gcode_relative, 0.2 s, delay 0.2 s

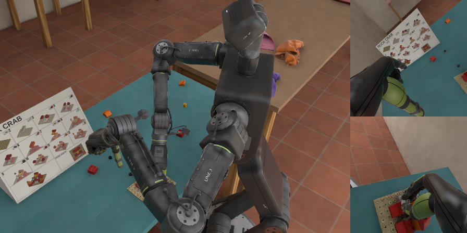R 270 111 70, 2 4 -100, -23 97 4, 6, tips 15 34 124, 23 53 125, 6 57 125, -11 43 56, -22 42 51. L 401 288 335, 0 0 -100, -90 44 0, 72, tips 15 12 123, 15 -105 124, 6 -44 74, -10 -40 66, -22 -40 59. Base. Camera 29 981 1164, 17 -74 -65, -97 -25 4

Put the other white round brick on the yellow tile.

T1 G91 G1 X0.0 Y0.0 Z0.0 A0.0 B0.0 C0.0 S0.0
T2 G91 G1 X0.0 Y0.0 Z0.0 A0.0 B0.0 C0.0 S71.3
